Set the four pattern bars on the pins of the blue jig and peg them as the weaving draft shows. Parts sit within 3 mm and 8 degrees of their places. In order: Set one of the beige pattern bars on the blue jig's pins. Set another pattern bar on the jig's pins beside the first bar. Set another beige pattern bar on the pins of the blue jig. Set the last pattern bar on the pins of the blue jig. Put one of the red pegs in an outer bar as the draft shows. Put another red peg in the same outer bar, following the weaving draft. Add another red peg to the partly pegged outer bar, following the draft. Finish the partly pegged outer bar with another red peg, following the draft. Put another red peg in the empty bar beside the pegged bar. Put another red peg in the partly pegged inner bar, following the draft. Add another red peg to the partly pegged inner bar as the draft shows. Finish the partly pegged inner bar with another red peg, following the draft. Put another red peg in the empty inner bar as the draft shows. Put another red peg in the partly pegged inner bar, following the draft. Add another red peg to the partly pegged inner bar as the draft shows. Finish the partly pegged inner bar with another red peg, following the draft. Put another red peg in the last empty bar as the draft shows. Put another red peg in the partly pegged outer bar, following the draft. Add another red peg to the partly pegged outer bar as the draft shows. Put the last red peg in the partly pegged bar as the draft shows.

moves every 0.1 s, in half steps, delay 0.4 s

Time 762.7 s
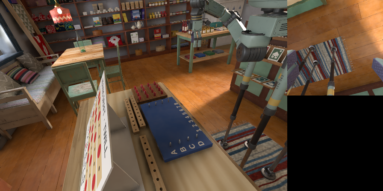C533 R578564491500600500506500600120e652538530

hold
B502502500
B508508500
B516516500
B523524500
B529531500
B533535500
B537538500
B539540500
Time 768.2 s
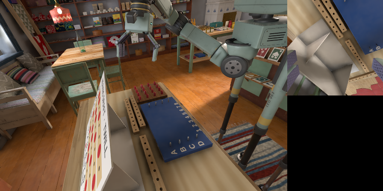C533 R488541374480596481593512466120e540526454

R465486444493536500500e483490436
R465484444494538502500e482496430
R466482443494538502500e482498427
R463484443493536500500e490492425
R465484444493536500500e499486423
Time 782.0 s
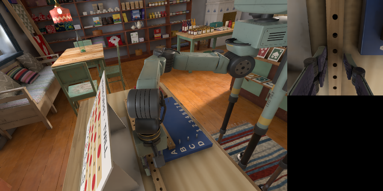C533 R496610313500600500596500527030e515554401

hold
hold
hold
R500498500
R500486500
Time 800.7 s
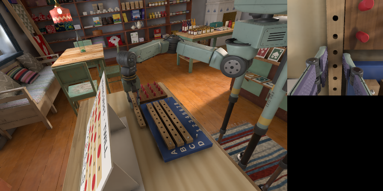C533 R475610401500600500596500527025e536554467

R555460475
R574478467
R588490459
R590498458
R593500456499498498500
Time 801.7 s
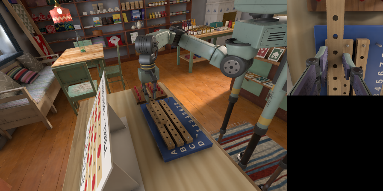C533 R500594389499600500596501528025e541543469

R559514472
R532518486
R513516494
hold
hold
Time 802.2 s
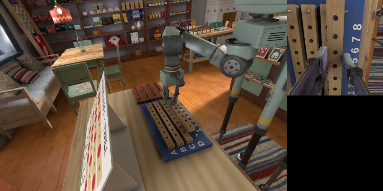C533 R523595378499600500596501528025e541539466

hold
R499502498
R499506498
R499510498
R500512500
R500512500
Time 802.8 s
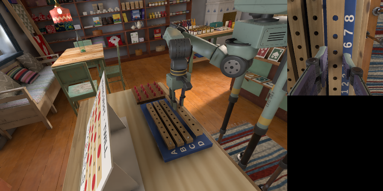C533 R528598376500600500596500528025e540539465

R500510500
R500510500
R500510500
R500510500
R500510500
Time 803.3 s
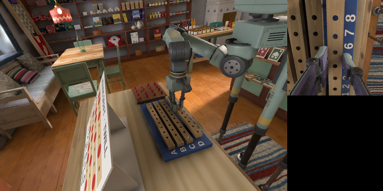C533 R528600376500600500596500528025e540540465

R500508500
hold
hold
hold
R500500500500500500510
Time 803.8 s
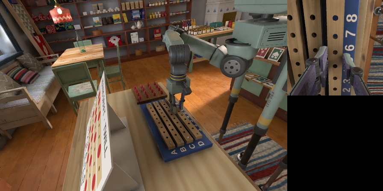C533 R528603376500600500596500528025e539541465

R500500500500500500505
hold
hold
R500494500
R500480500
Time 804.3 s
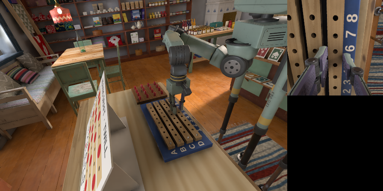C533 R528604376500600500596500528028e539541465

R492464506
R478456517
R458458534500500500492
R437474553
R421488566
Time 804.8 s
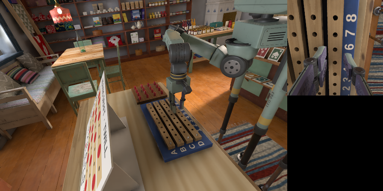C533 R527601376500600500596500528030e539541465

R418496568
R418500568
R418500568
R416502569
R418504568
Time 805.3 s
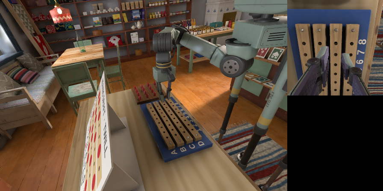C533 R513593388500600500596500528022e544542471

R425514563
R432532556
R449546539
R474550518
R492544506
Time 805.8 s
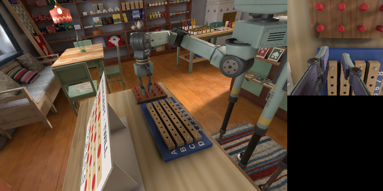C533 R491594406501600500596499528022e547547476

R500536500
R502526499
hold
hold
hold
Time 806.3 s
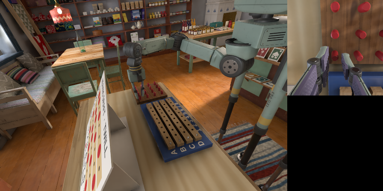C533 R482604413500600500596500528022e546553477

R500500500500500500477
hold
hold
hold
hold
hold
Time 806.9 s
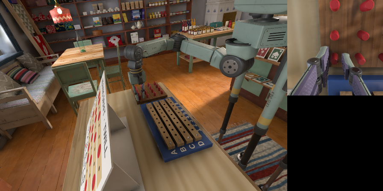C533 R482607413500600500596500528022e546554477

hold
hold
R500492500
R500480500
R500464500
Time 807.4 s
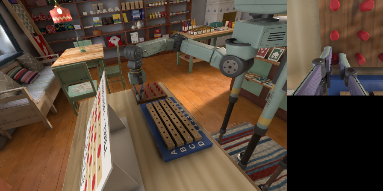C533 R482607413500600500596500528011e546554477

R500450500
R503444491
R509448474
R518462449
R529476422
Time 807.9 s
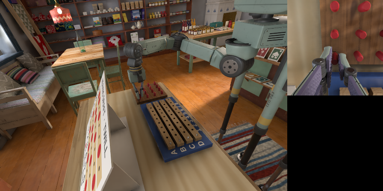C533 R482604413500600500596500528010e546552477

R535490409
R537496402
R536500403
R537502402
R537502402
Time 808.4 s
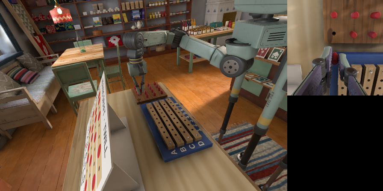C533 R486592403500600500596500528010e543546472

R537500405
R537500402
R537500405
R536500403
R537500405
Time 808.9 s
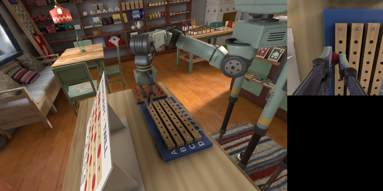C533 R496591377500600501596500528010e533542458

R535506406
R534514414
R523522438
R512528465
R504524488
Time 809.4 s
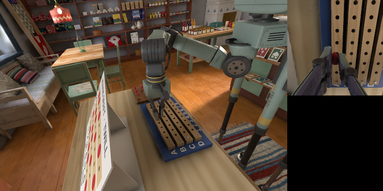C533 R505591351500600501596500528010e525538439

hold
hold
hold
R500504500
R498510501
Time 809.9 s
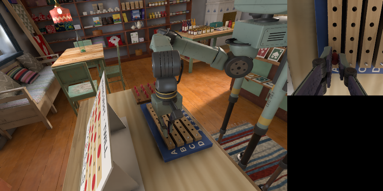C533 R511597338500600500596500528010e521539427

R498516501
R500518500
R500520500
R500524500
R500528500
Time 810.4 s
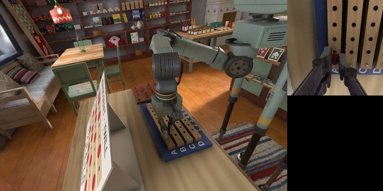C533 R511598338500600500596500528010e521540427

R500528500
hold
R501520502
hold
hold
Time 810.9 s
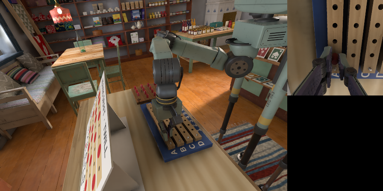C533 R511602337500600500596500528010e520542427

R500510500502500499510
R500502500502500499512
R501500502
R501496502
hold
R499496498
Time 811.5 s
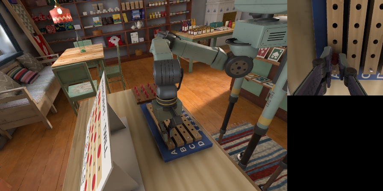C533 R511602337500600500596500528010e520542427

R499486498
R499472503
R495464518
R486462536
R475472563
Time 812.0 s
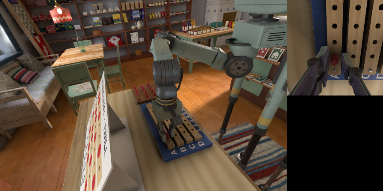C533 R511602338500600500596500528022e520542427

R467484587
R465494598
R462498601
R464500597
R464502597
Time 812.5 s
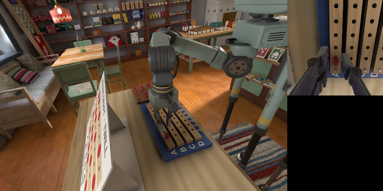C533 R509594343500600500596500528022e523538434

R464502600
R463500598
R462500601
R463500598
R463500598
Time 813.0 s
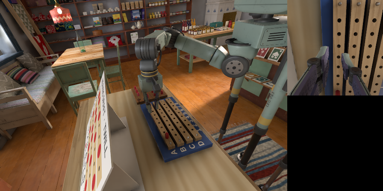C533 R499593369500600500596500528022e531541455

R462500601
R464504600
R466508596
R470524583
R473540571
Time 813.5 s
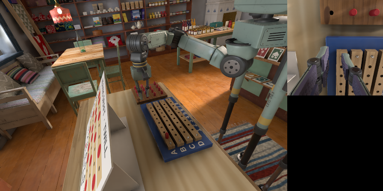C533 R488593398500600500596500528022e541545470

R483548543
R494548516
R498540501
R500530500
R500516500
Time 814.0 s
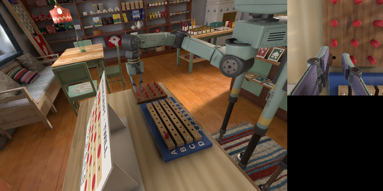C533 R480598421500600500596500528022e549550478

hold
hold
hold
R500500500500500500477
hold
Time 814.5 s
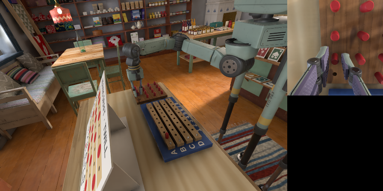C533 R479607424500600500596500528022e549555480

hold
hold
hold
hold
hold
hold
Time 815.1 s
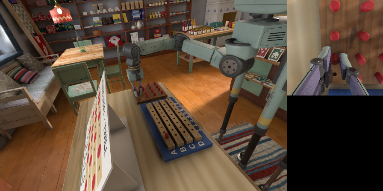C533 R479607424500600500596500528015e549555480

R500492500
R500478500
R500462500
R500448500
R504444488
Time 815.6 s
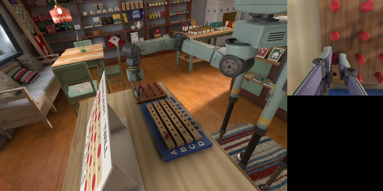C533 R479607424500600500596500528010e549555480

R512450468
R521462442
R530478419
R536492403
R538498399
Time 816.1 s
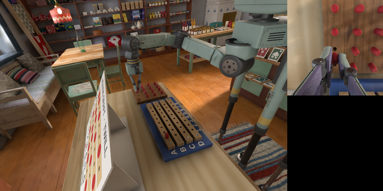C533 R479597423500600500596500528010e549550479

R537500402
R537500402
R538500399
R536500400
R537500402
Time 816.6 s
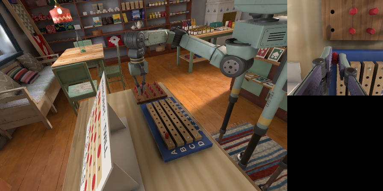C533 R486591404500600501596500528010e543544471

R537500402
R538500399
R537502398
R536506403
R534514412
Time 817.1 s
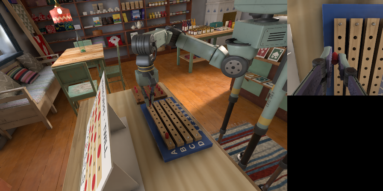C533 R497591375500600501596500528010e533540457

R526522434
R512528465
R504524488
hold
hold
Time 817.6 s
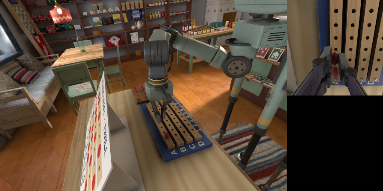C533 R507593349500600501596500528010e524537437

hold
hold
R500504500
R500510500
R500516500
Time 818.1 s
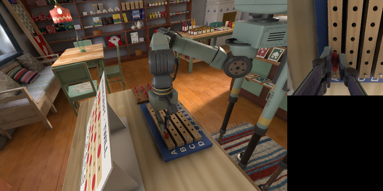C533 R509597344500600500596500528010e523539433

R500518500
R500520500
R500526500
R498528501
R498528501499500498500
R498524501
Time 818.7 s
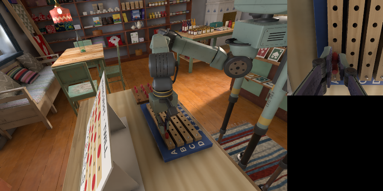C533 R509599344500600500596500528010e522540433

hold
hold
R498510501500500500510
R498502501500500500512
R501496502
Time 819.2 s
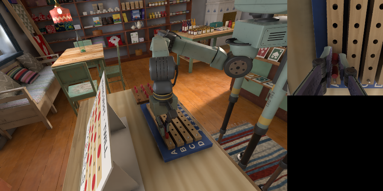C533 R509602344500600499596500528010e522542434

hold
hold
R497498499
R499486498
R499472503
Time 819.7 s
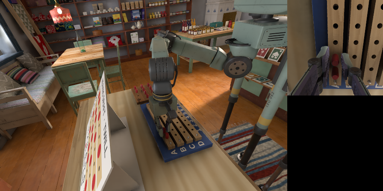C533 R508603344500600499596500528021e522542434

R493464519
R485462539
R476472567
R469486589
R464496600
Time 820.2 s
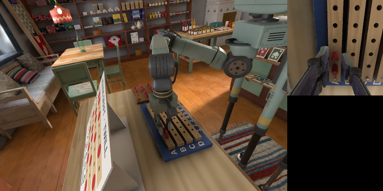C533 R509599345500600499596500528022e522540434

R461500603
R462502601
R463500602
R464500600
R462500601
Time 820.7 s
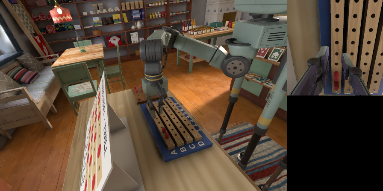C533 R502593363500600499596501528022e529540450

R462500601
R462500601
R464500600
R463502602503500501500
R463502602
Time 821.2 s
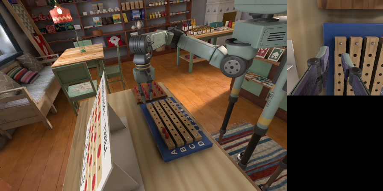C533 R493593388500600499596501528022e539544467

R463506598
R466522588
R473538574
R484548545
R493548519
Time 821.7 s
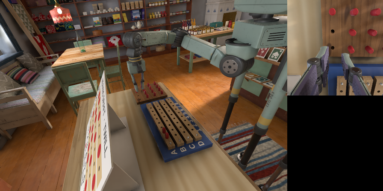C533 R482593418500600499596500528022e549547477

R498542504
R500532500
R500516500
hold
hold
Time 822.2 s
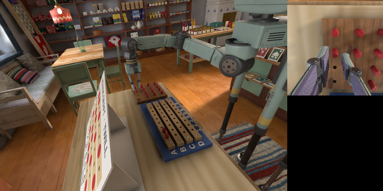C533 R476603434500600499596500528022e552554482

hold
R500500500500500500477
hold
hold
hold
hold
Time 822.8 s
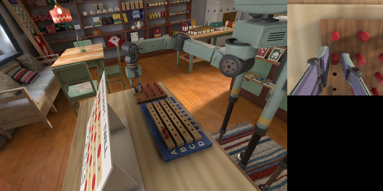C533 R476607434500600500596500528022e552556482

hold
hold
hold
R500494500
R500480500
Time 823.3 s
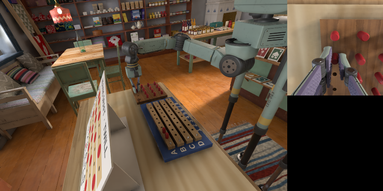C533 R476607434500600500596500528011e552556482

R500464500
R500450500
R502444489
R510448472
R520462448
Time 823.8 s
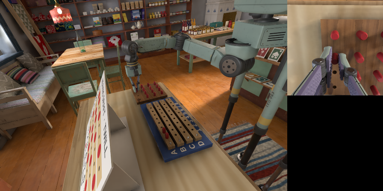C533 R476604434500600500596500528010e552555482

R530476424
R535490409
R536498403
R537500402
R537500402
